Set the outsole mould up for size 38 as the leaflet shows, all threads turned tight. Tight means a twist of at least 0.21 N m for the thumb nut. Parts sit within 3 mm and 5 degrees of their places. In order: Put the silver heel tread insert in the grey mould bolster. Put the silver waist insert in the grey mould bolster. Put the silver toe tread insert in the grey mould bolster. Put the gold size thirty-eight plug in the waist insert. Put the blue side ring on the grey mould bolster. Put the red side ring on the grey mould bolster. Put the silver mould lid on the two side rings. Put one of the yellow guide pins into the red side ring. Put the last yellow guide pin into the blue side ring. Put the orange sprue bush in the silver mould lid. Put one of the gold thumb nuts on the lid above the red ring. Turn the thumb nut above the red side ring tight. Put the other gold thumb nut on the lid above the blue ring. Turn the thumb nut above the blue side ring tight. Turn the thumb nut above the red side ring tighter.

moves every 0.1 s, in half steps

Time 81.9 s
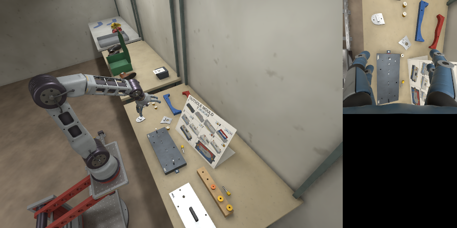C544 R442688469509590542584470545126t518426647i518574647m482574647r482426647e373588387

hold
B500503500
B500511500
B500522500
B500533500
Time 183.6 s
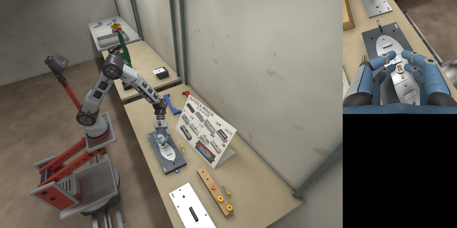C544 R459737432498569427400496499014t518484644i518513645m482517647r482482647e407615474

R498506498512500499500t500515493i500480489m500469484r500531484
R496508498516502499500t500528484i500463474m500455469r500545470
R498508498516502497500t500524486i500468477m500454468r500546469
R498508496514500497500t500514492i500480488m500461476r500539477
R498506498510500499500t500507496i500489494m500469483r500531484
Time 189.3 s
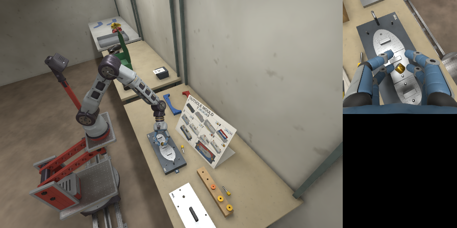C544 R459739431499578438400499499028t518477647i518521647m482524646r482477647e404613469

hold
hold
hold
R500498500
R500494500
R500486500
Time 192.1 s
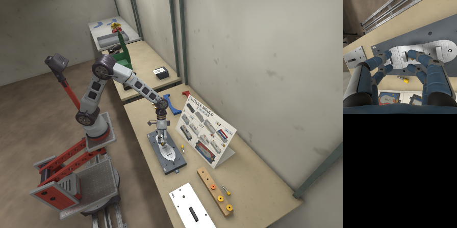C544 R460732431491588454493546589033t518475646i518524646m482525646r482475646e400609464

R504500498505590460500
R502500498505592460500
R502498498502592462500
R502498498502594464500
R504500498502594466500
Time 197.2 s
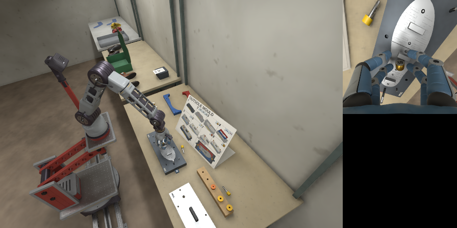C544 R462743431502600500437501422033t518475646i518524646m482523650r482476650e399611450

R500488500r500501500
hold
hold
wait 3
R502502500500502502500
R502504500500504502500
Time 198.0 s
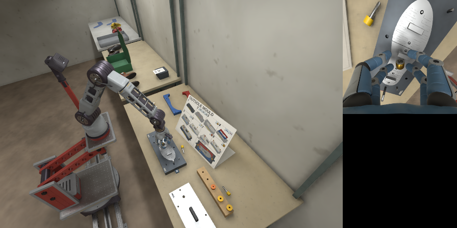C544 R463742431502600500436501423033t518475646i518524646m482522649r482477650e399610450

R500510500
R498514500
R500514500
R500510500
hold
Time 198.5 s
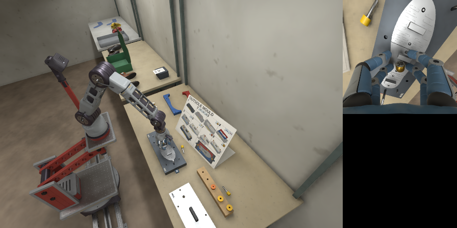C544 R462744431501600500435501424033t518475646i518524646m482522649r482477650e400612450

hold
Rm500499500r500501500
Rr500502500
Rr500503500
Rr500505500
Rm500494497r500496498
Rr500507496
Rr500507497
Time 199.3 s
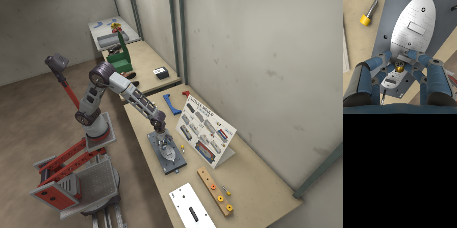C544 R462744431501600500435501424033t518475646i518524646m482517647r482481647e400612450

Rm500494497
Rm500492497
Rm500489496
Rm500488496
Rm500486496
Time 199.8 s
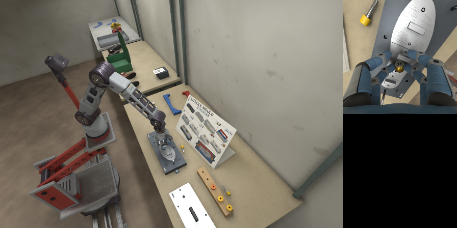C544 R462744431501600500436501424033t518475646i518524646m482515646r482481648e400612450

hold
Rm500487497
hold
hold
R502486502
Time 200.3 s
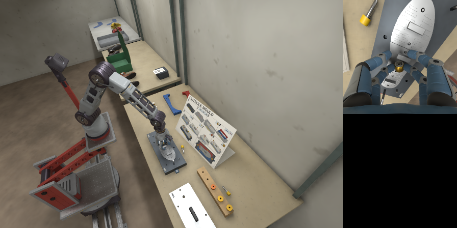C544 R462744431501600500436501423033t518475646i518524646m482515647r482481648e400612450

R502470502502498500500
R504448500510492503500
R506438498518484505500
R508452499530474502500
R510480501540466501500
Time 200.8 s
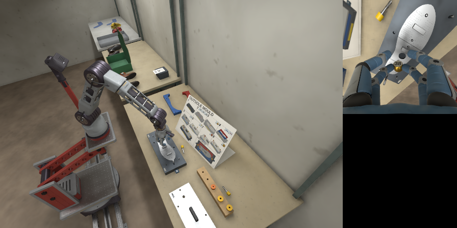C544 R464732432499599516447513416034t518475646i518524646m482512647r482478649e396609448

R512498499547462493500
R512502501547464485500
R510502501544468475500
R510504503540470467500
R508502503537474458500
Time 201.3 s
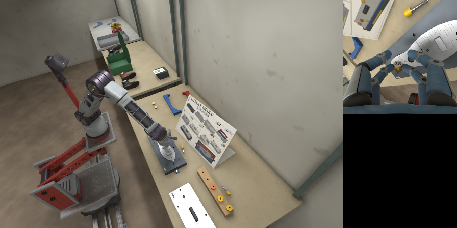C544 R467732434507585552481553417034t518475646i518524646m482512647r482478649e400616436

R508504503531478452500
R508504503524484445500
R508504505518488441500
R506504506508494436500
R506502506500498434500
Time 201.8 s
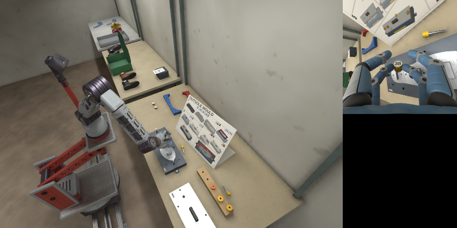C544 R470732435539563567522564426034t518475646i518524646m482512647r482478649e398619427

R505502508490502433500
R507502510480508435500
R507502510470514438500
R507502510462516443500
R509504511455518451500
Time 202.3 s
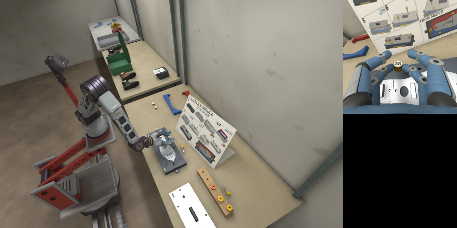C544 R473732437575545548540526412034t518475646i518524646m482512647r482478649e396617427

R507510509454518461500
R506528504466514476500
R502540502481508487500
R502530502492504493500
R500510500496502498500
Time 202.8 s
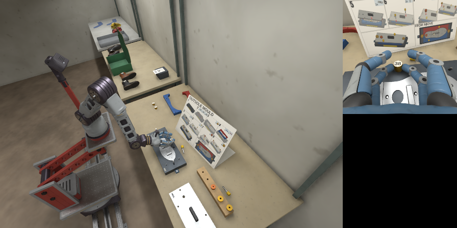C544 R474739437586540531533500406034t518475646i518524646m482511647r482478649e402621429

hold
hold
hold
R500502500
R500506500
R500510500
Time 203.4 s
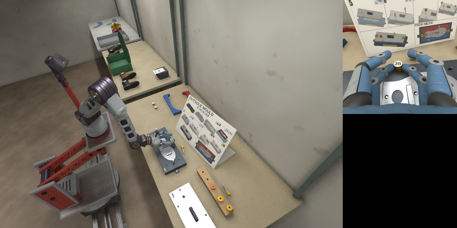C544 R474739437586541530533500406034t518475646i518524646m482511647r482478649e402621429

R498514500
R498512500
R498508500
hold
R500502500
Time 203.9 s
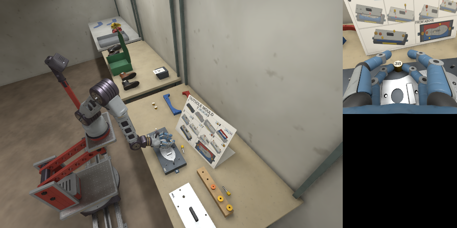C544 R474742437586541530533500406034t518475646i518524646m482511647r482478649e404623428

hold
hold
hold
Rm500502500r500504499
Rm500499500r500501500
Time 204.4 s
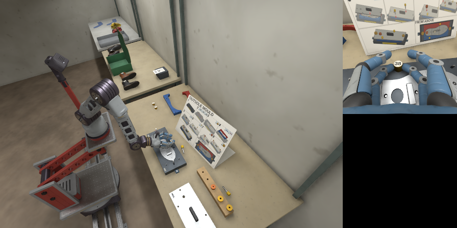C544 R474742437586541530533500406034t518475646i518524646m482513647r482478649e404624428

Rt500499500m500500499r500499500
Ri500501500m500499500
Rt500498500i500502500m500500499r500498500
Rt500498500i500503500m500501500
Rt500496500i500505500m500504500r500496500
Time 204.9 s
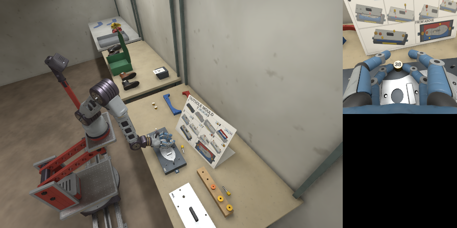C544 R474742437586541530533500406038t518473646i518527646m482514647r482476649e404624428

Rt500497500i500503500m500504500r500496499
Rt500499500i500501500m500507500
Rt500501500i500499500m500508500r500497498
Rt500502500i500498500m500510500r500499499
Rt500502500r500500499
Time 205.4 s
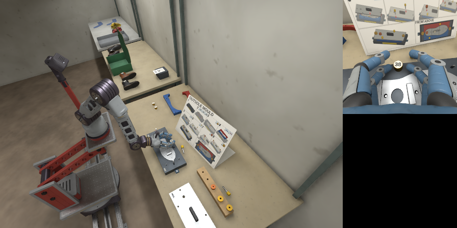C544 R474742437586541530533500406040t518472646i518528646m482524647r482472647e404624428

hold
hold
hold
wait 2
R500478498498494500500
R500458498496482500500
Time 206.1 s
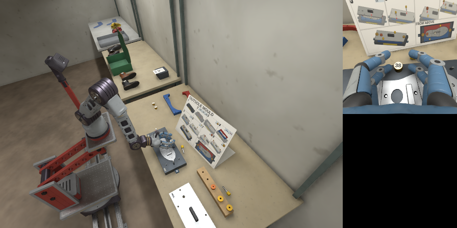C544 R474739437585541532536499407038t518473646i518527646m482527647r482472647e403622428

R502460496490460497500
R506480494484436495500
R507494492480420493500
R505498492479412491500
R505500492477406490500
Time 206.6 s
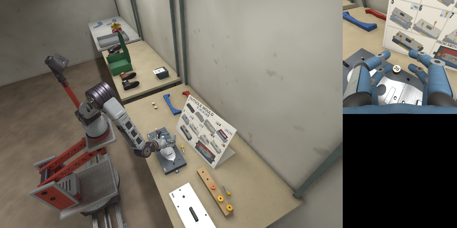C544 R474734437554545571583483447038t518473646i518527646m482527647r482472647e400624422

R506500494475404488500
R508500499477404488500
R508500501477402486500
R508500501479402487500
R508500501479404485500
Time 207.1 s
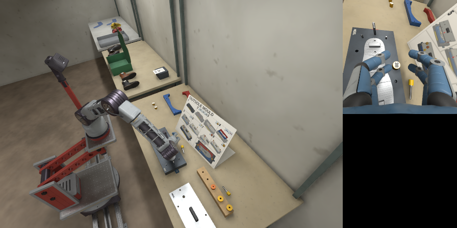C544 R474735437490559580589469534038t518473646i518527646m482527647r482472647e414638423

R508498503481404485500
R508498505481402485500
R506498506481402487500
R505498508481402487500
R503498508483402487500
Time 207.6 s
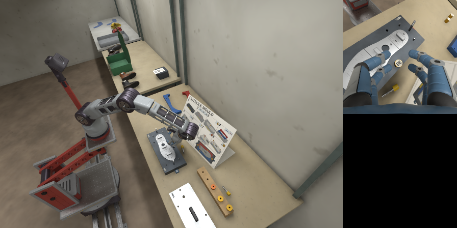C544 R474735437445575537526472593038t518473646i518527646m482527647r482472647e426648438

R503500510483402489500
R501498510483400491500
R499498510483400491500
R497498508481400491500
R497500510480402493500
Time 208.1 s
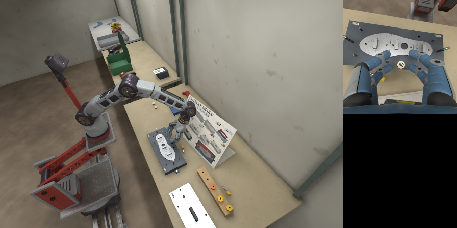C544 R474735437447581473442489581038t518473646i518527646m482527647r482472647e426639459

R495500510478402495500
R493500510478402497500
R493500510476402496500
R491502507476404496500
R490502505476410498500
